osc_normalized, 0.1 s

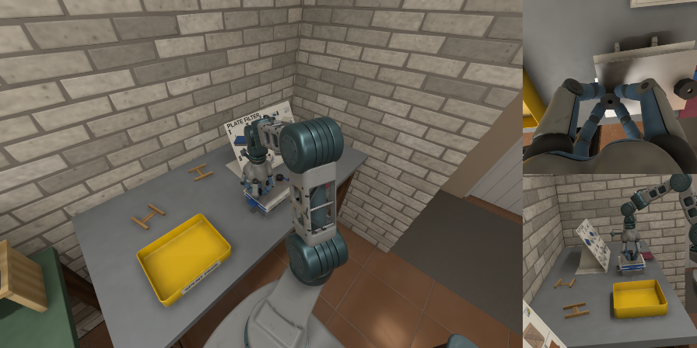R 430 -280 105, 0 0 -100, -79 -61 0, 28, tips 0 -23 156, 24 0 156, 0 24 156, -23 0 156. Base. Camera 1 106 705, 55 -51 -66, -69 -73 0

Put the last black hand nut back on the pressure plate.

[0.000, 0.000, 0.000, -0.005, 0.003, -0.277, 0.81, 0.000, -0.044, 0.019, 0.075, 0.000, 0.031, 0.000, 0.075, 0.031, -0.069, 0.000, 0.031, 0.000, 0.000, 0.000]
